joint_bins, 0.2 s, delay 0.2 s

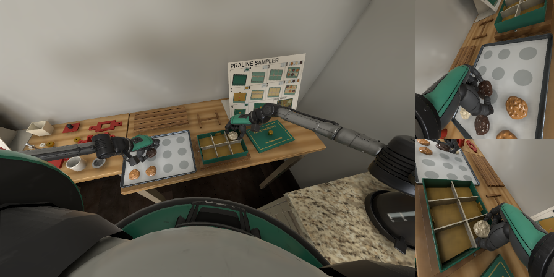R joints 60 36 -86 77 98 -41 -34, 482 -58 58, -12 8 -99, 45 90 2, 29, tips 15 16 124, 16 76 125, 7 44 70, -10 40 63, -21 39 57. L joints 1 84 -46 117 35 -21 35, 336 309 39, -1 0 -100, -91 42 1, 25, tips 16 -19 106, 16 -75 108, 6 -44 67, -10 -41 59, -22 -41 53. Torso joints 422. Base. Head 8 56. Camera 73 10 610, 56 8 -83, 14 -99 0

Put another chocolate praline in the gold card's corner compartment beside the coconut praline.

132 132 129 135 127 124 133 85 128 127 128 128 128 128 128 128 128 128 128 128 128 128 128 142 105 128 139 121 92 132 57 128 128 128 128 128 128 128 128 128 128 128 128 128 128 128 128 128 128 128 128 128
